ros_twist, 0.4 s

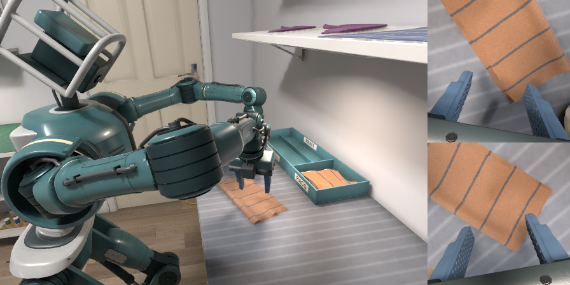R 474 -74 86, 14 27 -95, 87 -49 -1, 62. L 508 85 82, -11 -20 -97, -88 48 0, 62. Base. Camera 303 -709 498, 10 92 -39, 99 -13 -7

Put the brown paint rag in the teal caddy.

right_twist: {linear: {x: -0.036, y: 0.050, z: -0.029}, angular: {x: 0.00, y: 0.00, z: -0.58}}
right_gripper: {position: 0.067}
left_twist: {linear: {x: 0.017, y: -0.046, z: -0.031}, angular: {x: -0.11, y: 0.14, z: -0.59}}
left_gripper: {position: 0.066}
cmd_vel: {linear: {x: 0.000, y: 0.000}, angular: {z: 0.000}}
